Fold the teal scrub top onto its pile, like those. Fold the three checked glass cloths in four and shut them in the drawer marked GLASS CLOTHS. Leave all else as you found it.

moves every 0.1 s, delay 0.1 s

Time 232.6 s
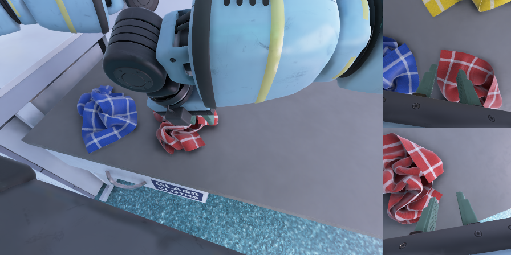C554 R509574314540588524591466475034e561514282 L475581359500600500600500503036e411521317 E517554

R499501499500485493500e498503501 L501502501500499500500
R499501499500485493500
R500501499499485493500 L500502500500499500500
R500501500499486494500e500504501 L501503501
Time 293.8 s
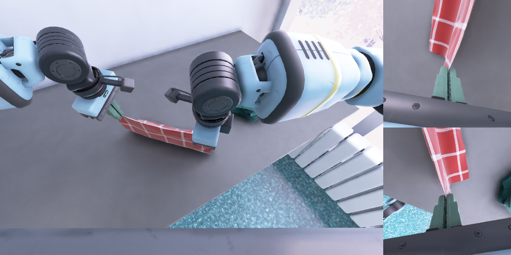C554 R514591315505598518527481594002e587538302 L449591334505598518473519406002e381534282 E500554

R505484519496500501500 L505484519497500501500
R505484519496500501500 L505485519497500501500
R506485520496500501500 L505486520496500502500
R506486520496500501500 L506486520496500502500
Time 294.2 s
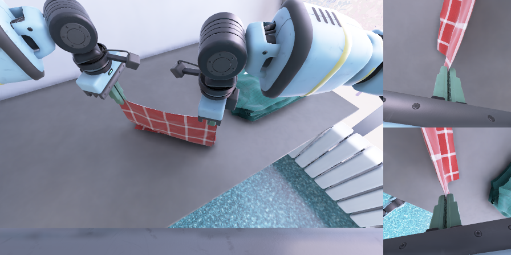C554 R517584325504599511527488595002e589535302 L452584343503599512472512405002e390530289 E500554

R506487521496501501500 L506486521496500501500
R505486521497500501500 L506486521496500501500
R505486521497500501500 L506487521496500502500e523491512
R506487521496500501500e496492501 L506488522497500502500e527491512
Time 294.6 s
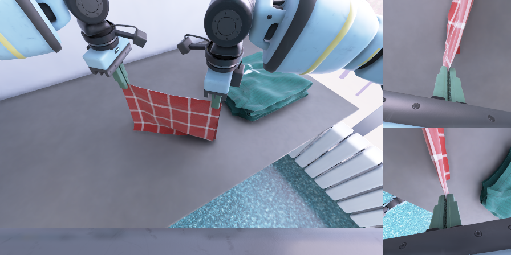C554 R519577334502600506528494596002e589532302 L455577352502600505472505404002e400526295 E500554

R507488522496500501500 L506487523497500501500e527492512
R506488522497500502500 L506488521497500501500
R503495513 L503495512
R501498504 L501498504
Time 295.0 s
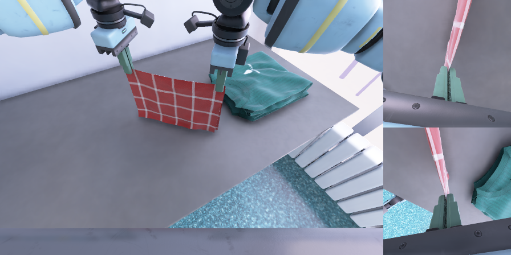C554 R522573342500600500528500596002e587530302 L457573360500600501472501404002e409525299 E500554

L500499500500500500500
hold
hold
R500500500499500500500
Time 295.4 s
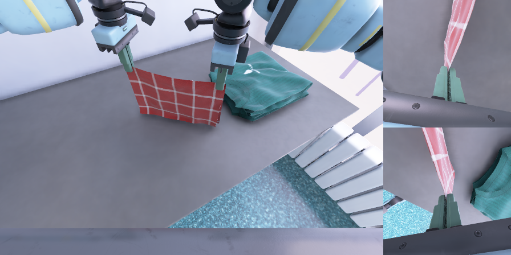C554 R522573342500600501528499596002e587530302 L457573361500600501472501404002e410524299 E500554

R500500500
hold
hold
hold
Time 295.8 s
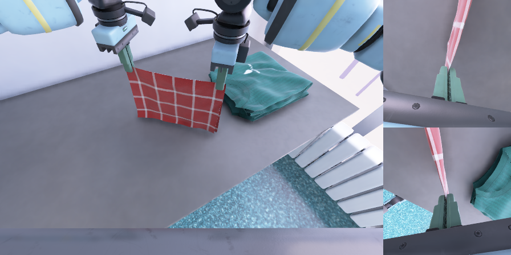C554 R522573342500600500528500596002e586530302 L457573361500600501472501404002e410524299 E500554

hold
hold
hold
hold
